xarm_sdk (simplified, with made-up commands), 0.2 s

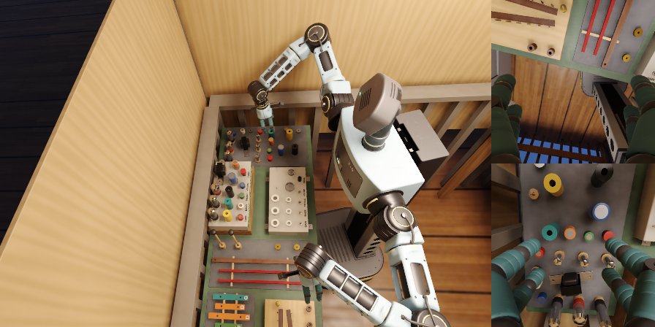R 302 -423 1011, -15 3 -99, 17 99 0, 65, tips 19 -40 131, 19 40 132, -19 40 132, -19 -40 132. L 340 300 1120, 0 0 -100, 0 -100 0, 112, tips 19 66 131, 19 -66 131, -19 -66 131, -19 66 131. Base. Camera 448 483 2176, 0 -53 -85, -97 19 -12
right.set_servo_cartesian([302.1, -422.6, 1010.9, 179.7, -8.6, 170.4])
right.set_gripper_position(492)
right.move_thumb(18.6, -40.5, 131.5)
right.move_index(18.6, 40.3, 131.6)
right.move_middle(-18.6, 40.3, 131.6)
right.move_ring(-18.6, -40.3, 131.6)
left.set_servo_cartesian([340.2, 299.7, 1120.0, -179.9, 0.0, 0.0])
left.set_gripper_position(850)
left.move_thumb(18.6, 66.1, 131.0)
left.move_index(18.6, -66.1, 131.1)
left.move_middle(-18.6, -66.1, 131.0)
left.move_ring(-18.6, 66.1, 131.0)
base.move(0.0, 0.0, 0.0)

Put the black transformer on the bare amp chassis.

right.set_servo_cartesian([339.8, -430.4, 984.4, 179.8, -5.4, 172.4])
right.set_gripper_position(430)
right.move_thumb(18.6, -34.9, 131.0)
right.move_index(18.6, 33.6, 131.1)
right.move_middle(-18.6, 33.7, 131.1)
right.move_ring(-18.6, -33.7, 131.1)
left.set_servo_cartesian([340.4, 299.7, 1119.8, -179.9, 0.1, 0.0])
